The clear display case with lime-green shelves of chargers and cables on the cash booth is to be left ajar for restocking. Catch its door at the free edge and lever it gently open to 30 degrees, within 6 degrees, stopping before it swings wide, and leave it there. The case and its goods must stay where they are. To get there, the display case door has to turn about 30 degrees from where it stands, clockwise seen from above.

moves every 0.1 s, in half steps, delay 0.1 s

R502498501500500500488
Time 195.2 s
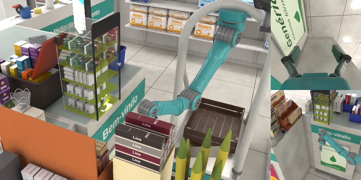C531 R518740505500600500591500459096

R501492503500500504500
R499484502500498512477
R499470502502496520500
R499458502503496530467
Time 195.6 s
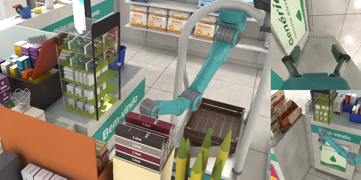C531 R518738505494600500591505459089

R498448503504496535500
R495442504506496536487
R496436502506496536500
R495432504506496536485
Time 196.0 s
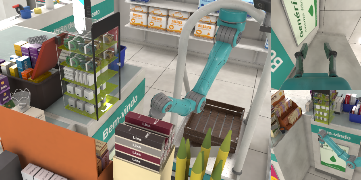C531 R517727506469595502588530463050

R494428506507496538500
R492424505508496536500
R492418505508498536500
R491414506510498537500
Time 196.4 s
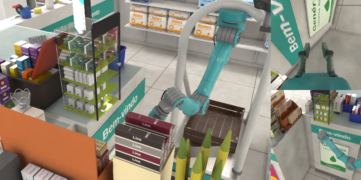C531 R515711507445583506578554468038

R490412508512498538500
R488408509512500538500
R488404509511500535500
R485402509511500535500
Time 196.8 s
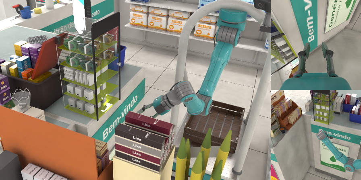C531 R513692508424564511560575474038

R485400509513502536500
R484398511516502536500
R483396513516504536500
R480394513516506536500
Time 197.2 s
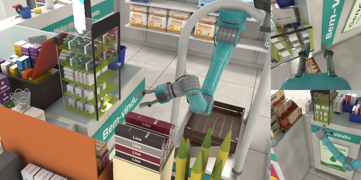C531 R509670510411542517539590482038

R480392513517506534500
R480394513518506532500
R480398513516508531500
R480408513515508528500
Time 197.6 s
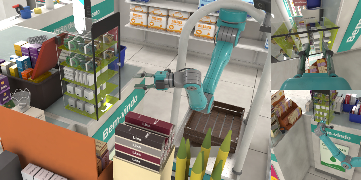C531 R505648513405517525515599492038

R484428511512506522500
R488452509507504516500
R492472505504502509500
hold
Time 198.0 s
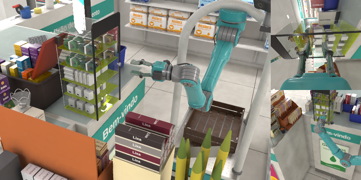C531 R502634514405501530501600499038

R501496503
hold
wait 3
R502496504
hold
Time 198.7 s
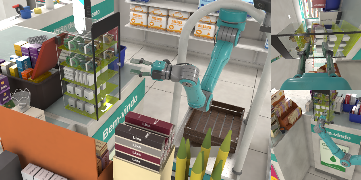C531 R501634514405500530500600500038

hold
R498496503
R486496503500502500500
R472498504
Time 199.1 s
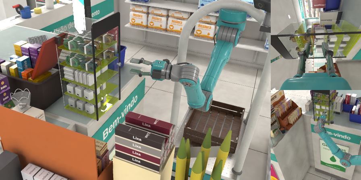C531 R501633515405500530500600500038

R464498506
R460496508
R463496510
R468498510502500501500
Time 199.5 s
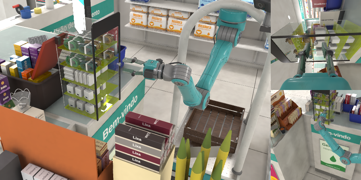C531 R492633516405500531500600500038

R478498510
R486496508
R495496504
hold
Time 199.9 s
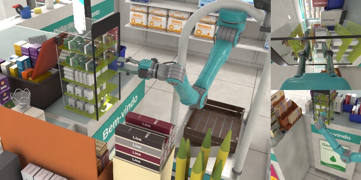C531 R488633517405500531500600501038

R502498501500500500462
hold
hold
hold
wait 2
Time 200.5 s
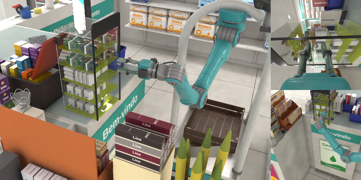C531 R488633517405500531500600501026

hold
hold
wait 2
R507498500498502499500
R512498496500506500500
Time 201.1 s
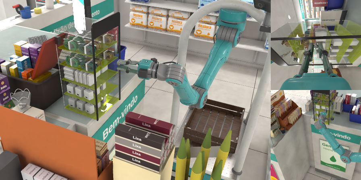C531 R488633517405500531500600501015

R519498488500512500500
R525498483500516500500
R529498476500518500500
R531498472498518499500
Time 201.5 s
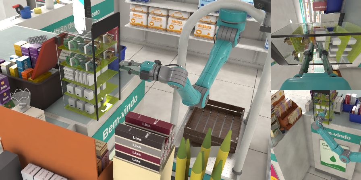C531 R491633514408499540500600501015

R532498468498520499500
R527498467500520500500
R524498468500518500500
R518498471500514500500
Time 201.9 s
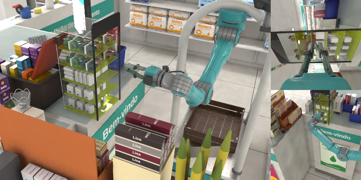C531 R498633507416499554499600500015

R513498480498510499500
R507498488498506499500
hold
hold
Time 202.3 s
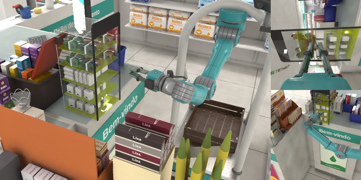C531 R501633502422499562499600500015

R501498503
hold
R502498501500500500523
hold
hold
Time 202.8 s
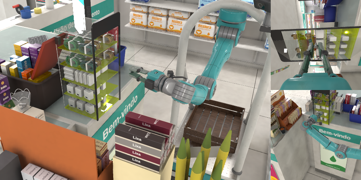C531 R501633502422499562499600500015

hold
hold
hold
R502498501500500500540
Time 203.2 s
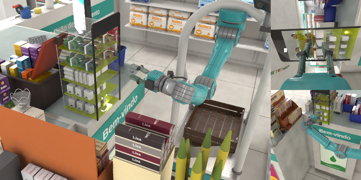C531 R501633502422499562499600500038

R510498495500500500540
R524496484500500500540
R541496471500500500533
R555498461
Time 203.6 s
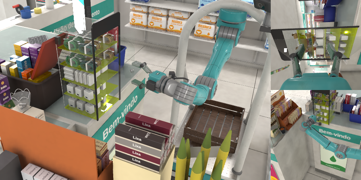C531 R503634500422499562500600500082

R563498455
R562496454
R551498463
R535498477
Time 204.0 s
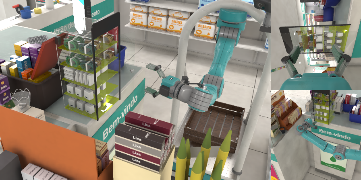C531 R516634490422499562499600501095

R518498490
hold
R501496503
hold
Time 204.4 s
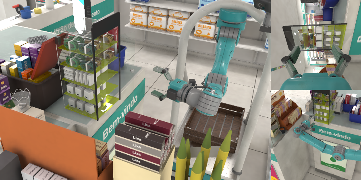C531 R521634486422499562499600501095

hold
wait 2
R499496506
hold
hold
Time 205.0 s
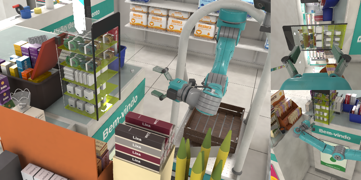C531 R520634486422499562500600500095

R501498503
hold
hold
hold
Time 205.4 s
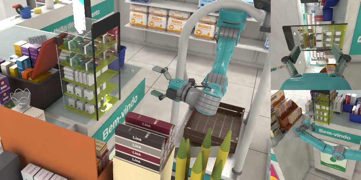C531 R520634487422499562500600500095

hold
hold
hold
hold
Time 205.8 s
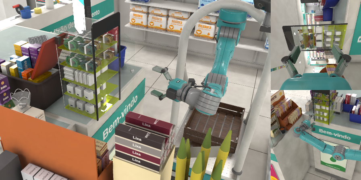C531 R520634487422499562500600500095

done
